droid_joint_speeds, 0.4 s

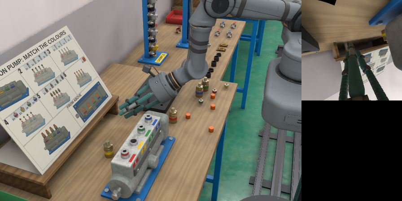R joints 83 -106 68 106 162 60 -44, 618 78 818, 77 35 -54, -59 70 -40, 28. Torso joints 753. Base. Camera 182 950 1512, 30 -78 -56, -94 -34 -3

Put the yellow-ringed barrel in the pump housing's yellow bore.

[-1.49, 1.16, 0.29, 0.84, 0.05, 1.72, -0.46, 0.78, -0.001, 0.000, 0.000, 0.000]
